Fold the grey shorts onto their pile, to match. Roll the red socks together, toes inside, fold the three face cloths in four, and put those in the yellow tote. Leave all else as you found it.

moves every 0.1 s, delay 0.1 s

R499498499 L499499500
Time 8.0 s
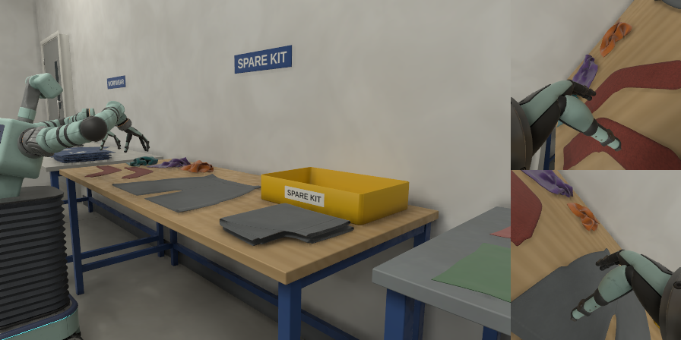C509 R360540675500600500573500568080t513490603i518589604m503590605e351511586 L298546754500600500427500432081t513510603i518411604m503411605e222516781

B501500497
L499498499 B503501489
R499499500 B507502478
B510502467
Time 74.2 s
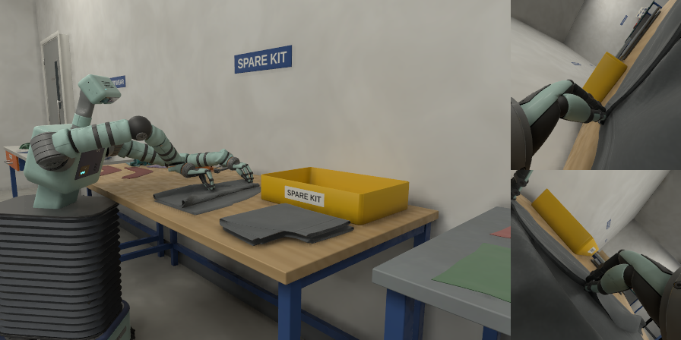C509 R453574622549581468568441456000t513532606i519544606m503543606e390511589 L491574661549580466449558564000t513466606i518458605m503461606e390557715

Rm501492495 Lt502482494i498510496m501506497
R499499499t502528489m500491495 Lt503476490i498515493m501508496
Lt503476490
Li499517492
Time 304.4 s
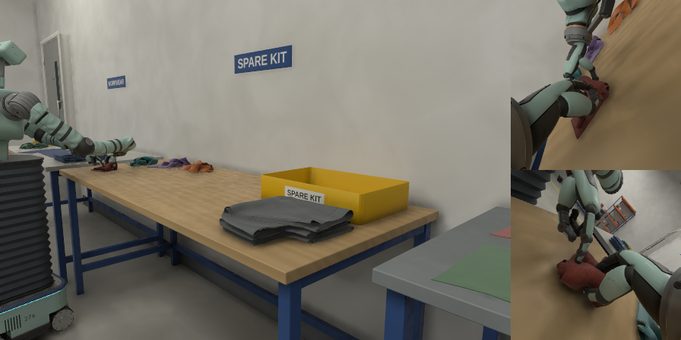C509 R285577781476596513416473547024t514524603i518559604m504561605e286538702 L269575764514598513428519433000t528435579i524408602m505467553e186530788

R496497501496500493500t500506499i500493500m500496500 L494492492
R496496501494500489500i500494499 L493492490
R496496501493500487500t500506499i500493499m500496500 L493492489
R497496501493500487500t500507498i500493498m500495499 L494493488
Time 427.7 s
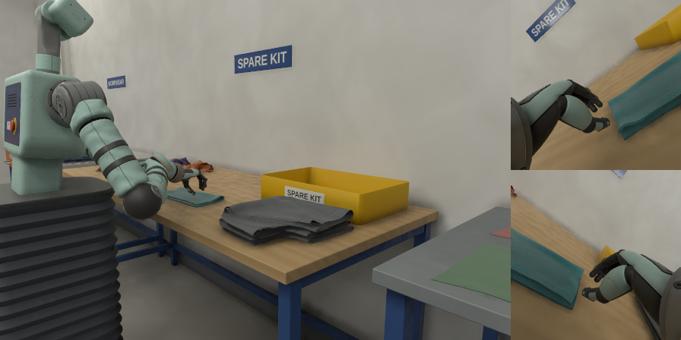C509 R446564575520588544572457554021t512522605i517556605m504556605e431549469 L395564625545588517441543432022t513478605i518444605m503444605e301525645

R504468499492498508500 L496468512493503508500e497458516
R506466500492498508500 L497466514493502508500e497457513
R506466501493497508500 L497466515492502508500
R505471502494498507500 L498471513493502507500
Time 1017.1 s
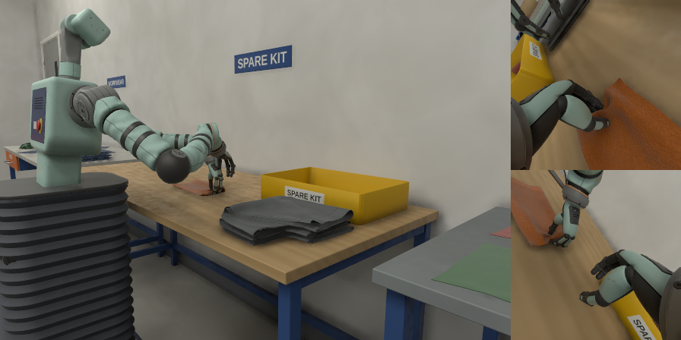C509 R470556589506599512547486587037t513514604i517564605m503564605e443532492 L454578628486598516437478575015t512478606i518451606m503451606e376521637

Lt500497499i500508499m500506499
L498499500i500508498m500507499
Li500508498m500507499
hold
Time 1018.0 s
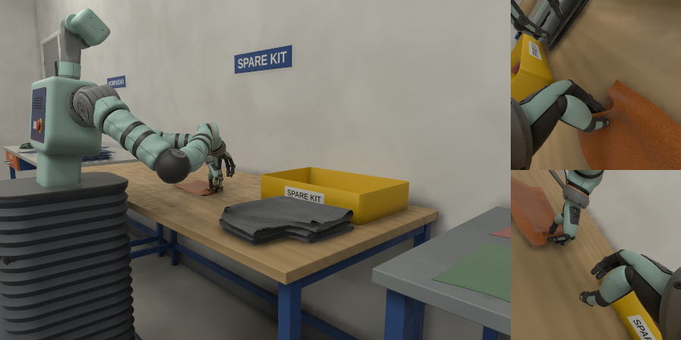C509 R470556589506599512547486587037t513514604i517564605m503564605e443532492 L454578628486597517437478575006t513477605i517460605m504458605e376520637

L497497501499500500500
L497495501499500499500
L497493502499500499500t504463483m500513493
L496492502498500499500
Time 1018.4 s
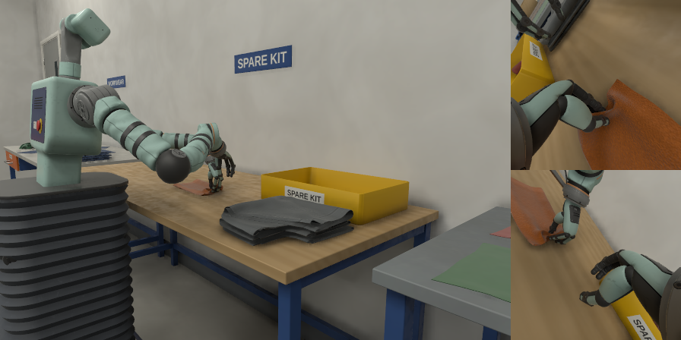C509 R470556589506599512547486587037t513514604i517564605m503564605e443532492 L454578629486598517437478575005t513476605i518460605m505458606e375520638

L496489501i497522487
L496487502499500498500t504463482m502514492
L496486503498500498500t504462482
L495486503
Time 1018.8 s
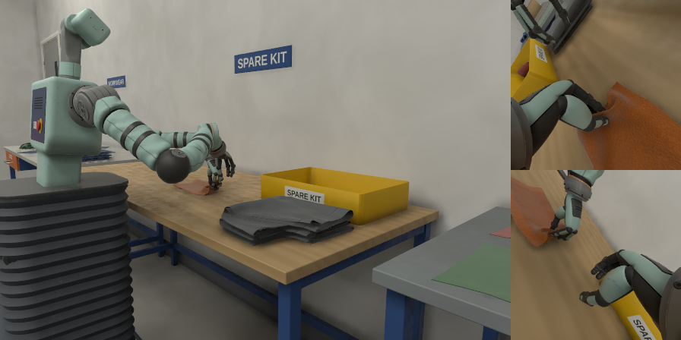C509 R470556589506599512547486587037t513514604i517564605m503564605e443532492 L453574630488598515437481575005t513476605i518460605m503458606e373522642

L495485504498500498500
L494485505497500498500
L493485506497500498500
L493486507497500498500
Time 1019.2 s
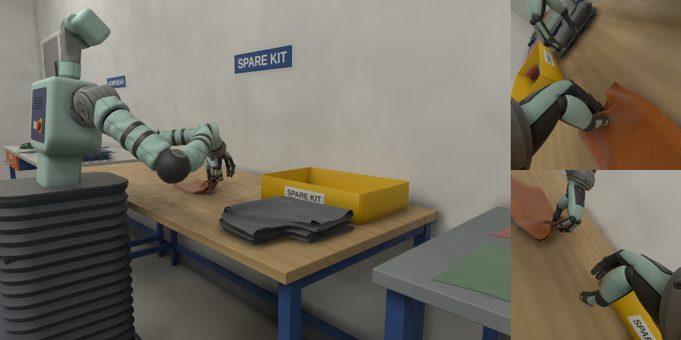C509 R470556589506599512547486587037t513514604i517564605m503564605e443532492 L452568631490599511437485576004t513476605i518459605m502458606e371522646

L493488506497500498500
L495491504
L497495503
L498497501
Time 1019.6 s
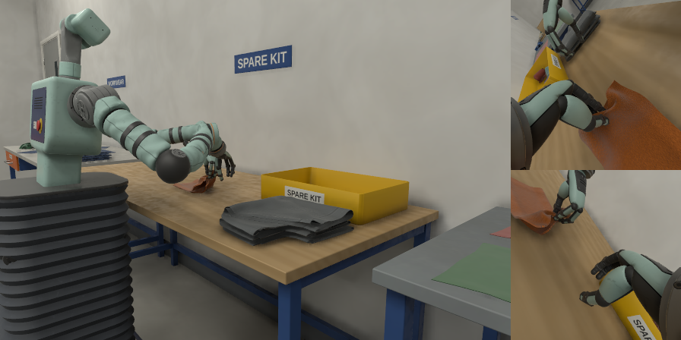C509 R470556589506599512547486587037t513514604i517564605m503564605e443532492 L450564633493599508436489576004t513476605i518459605m502458606e368523650

hold
hold
hold
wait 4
L497495502499500499500
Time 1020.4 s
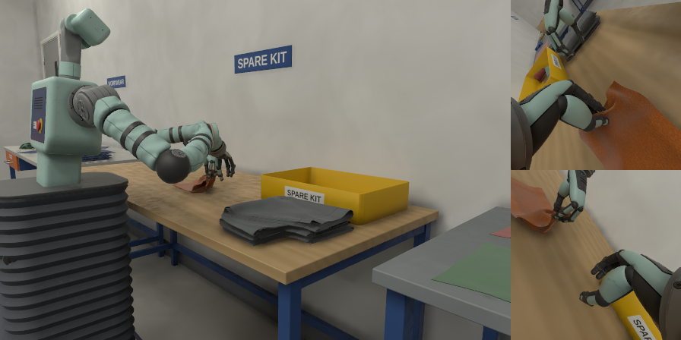C509 R470556589506599512547486587037t513514604i517564605m503564605e443532492 L450563634493599508436489576004t513476605i518459605m502458606e368523650

L495492504498500498500
L492490507497500498500
L490489509497500497500
L490488510497500497500
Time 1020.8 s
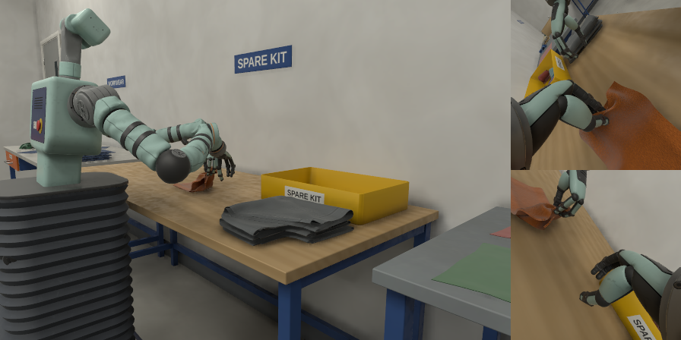C509 R470556589506599512547486587037t513514604i517564605m503564605e443532492 L448560636495600505436493577004t513476605i518459605m502458606e365524653

L491488511497500497500
L490489510496500497500
L490490510496500497500
L490490511495500497500
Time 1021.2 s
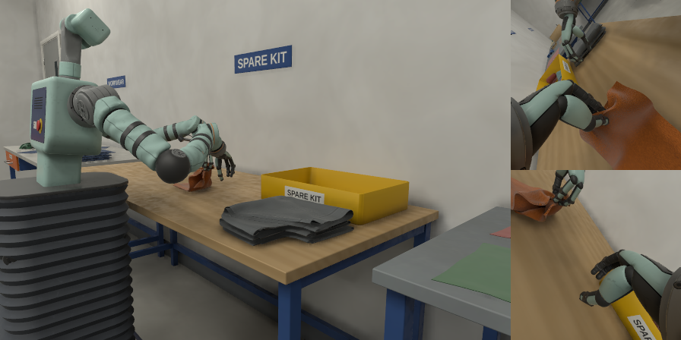C509 R470556589506599512547486587037t513514604i517564605m503564605e443532492 L444556640500600500436500577004t513475605i518459605m502458606e361525657

L489491511495500497500
L489492512495500496500
L488493512495500496500
L488492513495500496500
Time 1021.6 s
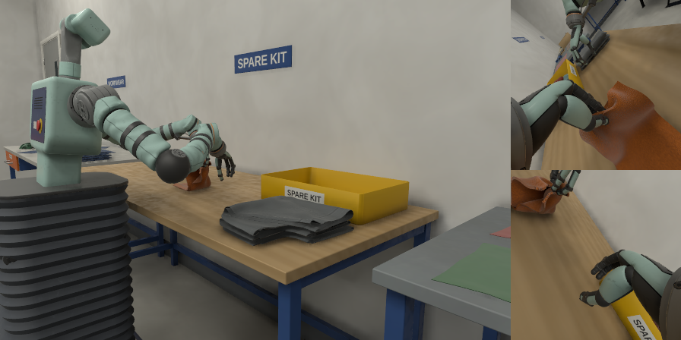C509 R470556589506599512547486587037t513514604i517564605m503564605e443532492 L440553645506600493436509577004t513475605i518459605m502458606e355527661

L489493513496500496500
L491495510496500497500
L493497507497500498500
L495497504
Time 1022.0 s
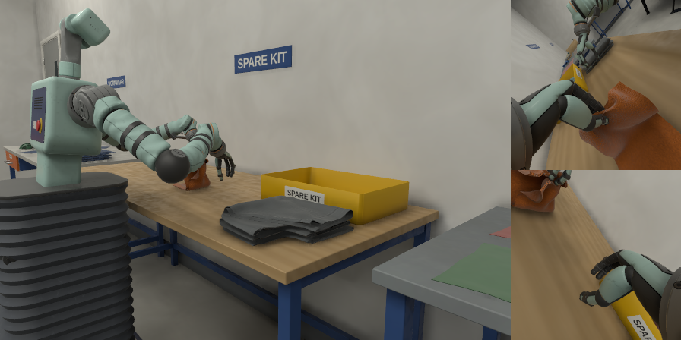C509 R470556589506599512547486587037t513514604i517564605m503564605e443532492 L437551650510599487437517576004t513475605i518459605m502458607e350529664

Li496524486
hold
hold
Li496524486
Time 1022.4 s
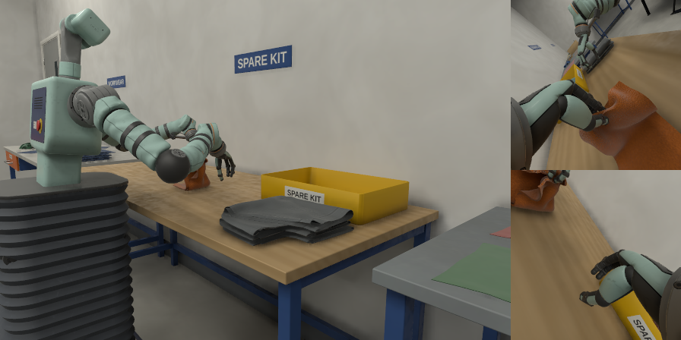C509 R470556589506599512547486587037t513514604i517564605m503564605e443532492 L436550650511599487437517576004t513475605i518459605m502457607e349529665

hold
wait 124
L496499503499500499500
L494500506497500498500
L491501509496500497500
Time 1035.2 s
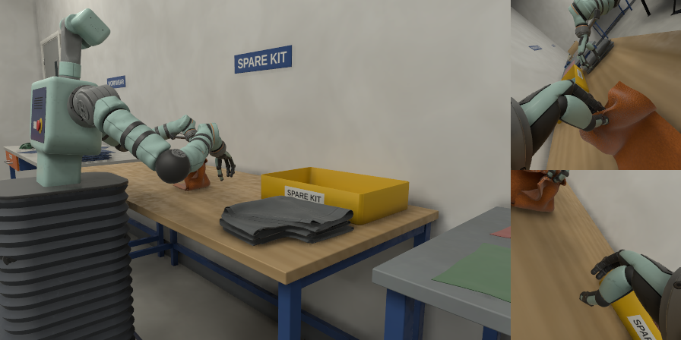C509 R470556589506599512547486587037t513514604i517564605m503564605e443532492 L435550651512598486437518576004t513475605i518459605m502458607e349530665

L489503512496500496500
L489504513495500496500
L489504513495500496500
L489504512495500496500
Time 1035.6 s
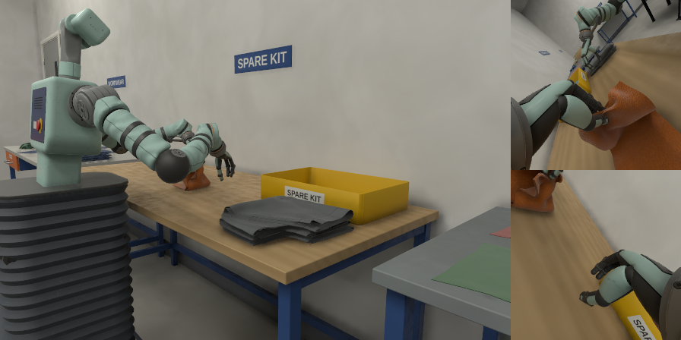C509 R470556589506599512547486587037t513514604i517564605m503564605e443532492 L432552656517596479438527574004t513475605i518459605m502457607e344532666

L489506512495500496500
L490507511495500496500
L490508511495500496500
L490509510495500495500
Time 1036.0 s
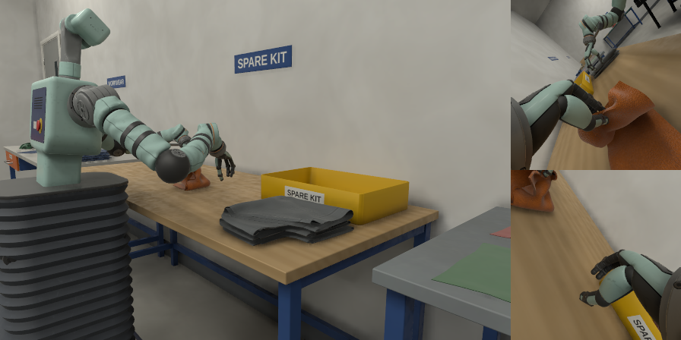C509 R470556589506599512547486587037t513514604i517564605m503564605e443532492 L428555661523593472440536572004t513475605i518458605m502457607e340535666

L490510509495500495500
L491510509495500496500
L492511508495500496500
L493512508495500496500m503516491
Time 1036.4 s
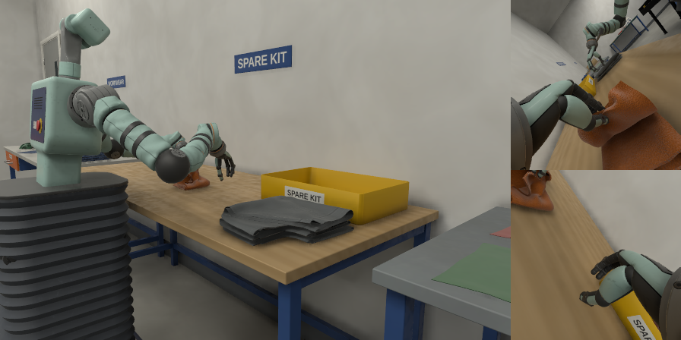C509 R470556589506599512547486587037t513514604i517564605m503564605e443532492 L424560665529589465443545569004t513474605i518458605m502457607e337538665

L493512507495499496500
L493512506495499496500
L493513506496500496500
L495511504497500497500
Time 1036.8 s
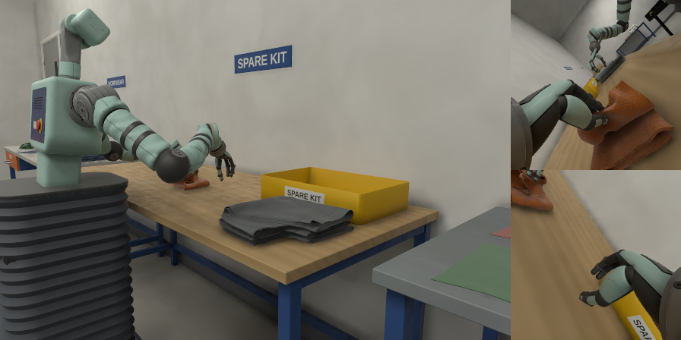C509 R470556589506599512547486587037t513514604i517564605m503564605e443532492 L422566668534584458446554564004t513474605i518458605m502457608e336540663

L497507502497500498500
L498503501
L498500500500500499500
hold
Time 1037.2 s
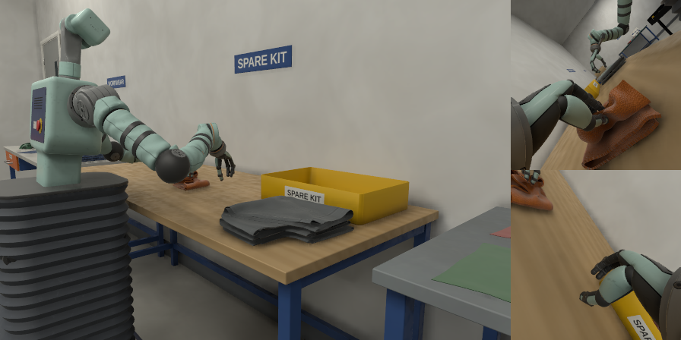C509 R470556589506599512547486587037t513514604i517564605m503564605e443532492 L421570669536582456447557563004t513474605i518458606m502457608e337540662

hold
L499499500500501500500
L499500501499502499500
L498502502498503499500
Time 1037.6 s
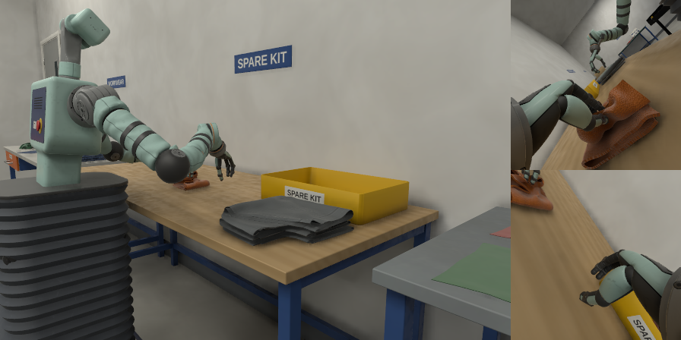C509 R470556589506599512547486587037t513514604i517564605m503564605e443532492 L421570669536582455448558563004t513474605i518458606m502457608e337540662

L497503502498504499500
L498501501499504499500
L498500500
L498499500500501499500
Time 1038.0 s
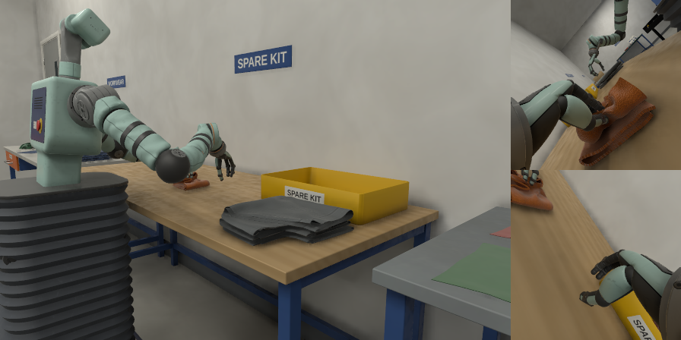C509 R470556589506599512547486587037t513514604i517564605m503564605e443532492 L420571670535580452453560565004t513474605i518458606m502457608e341538663

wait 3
Li496524486m503516490
L498498500t502474489i498515492m502508494
L498497500t500494497i500493500m501492497
L498497500t500509500i500482500m501483498
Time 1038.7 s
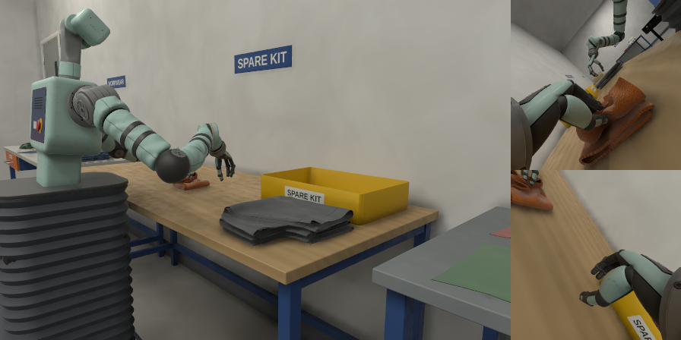C509 R470556589506599512547486587037t513514604i517564605m503564605e443532492 L420571670535580451453560565004t513474605i518457606m502456608e341537663

L498497501t499512500i500481499m500485498
L498496501t499514500i499483498m500485498
L498496500t500507500i500493499m500494499
L498497500t500502500i500499500m500498500
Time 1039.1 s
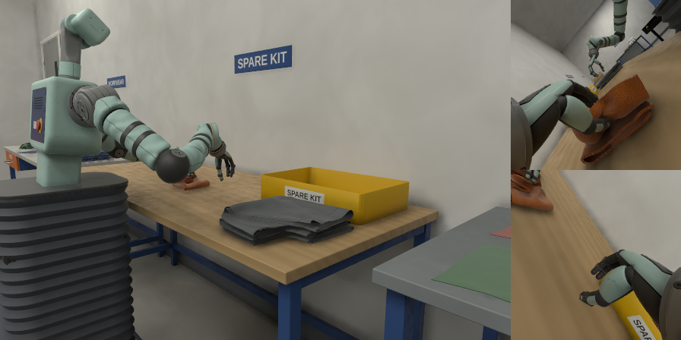C509 R470556589506599512547486587037t513514604i517564605m503564605e443532492 L420571671535580451453560565028t513481604i518440605m503441605e341537664

L498496500i500502501
L498496500m500501501
L498497500
hold
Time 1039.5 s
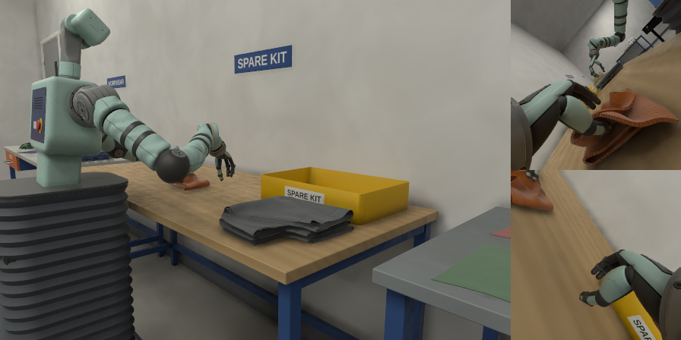C509 R470556589506599512547486587037t513514604i517564605m503564605e443532492 L419570671535580451453560565036t513485604i518436605m503437605e340537664

L498498500
hold
hold
hold
L497497502500500501500
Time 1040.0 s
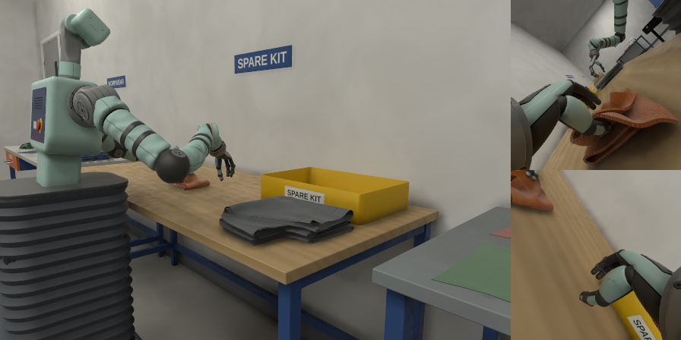C509 R470556589506599512547486587037t513514604i517564605m503564605e443532492 L419570671535580451453560565035t513485604i518437606m503437605e340537664

L494496504501499501500
L491494507503498502500
L489492509503498502500
L490491508504498503500
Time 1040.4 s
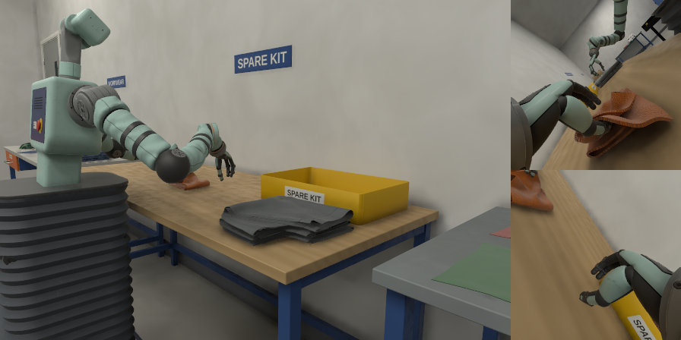C509 R470556589506599512547486587037t513514604i517564605m503564605e443532492 L416568674534582454451557566035t513485604i518437606m503437605e338537665

L491490508505498504500
L491488506507498505500
L491486505508498507500
L493485502509498508500
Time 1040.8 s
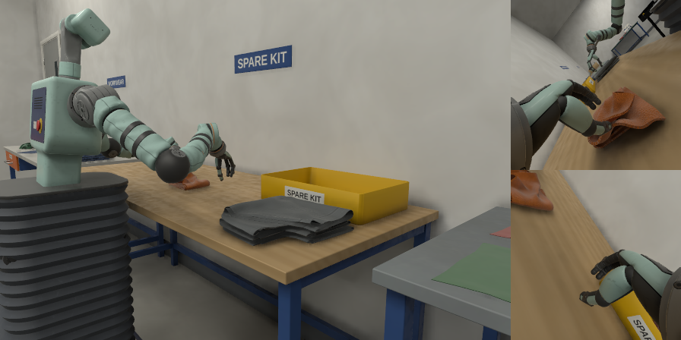C509 R470556589506599512547486587037t513514604i517564605m503564605e443532492 L412564678529588463445547569035t513485604i518437606m503437605e332537668

L496484500510499507500
L498484498509499507500
L500484496508500507500
L502484493508500507500
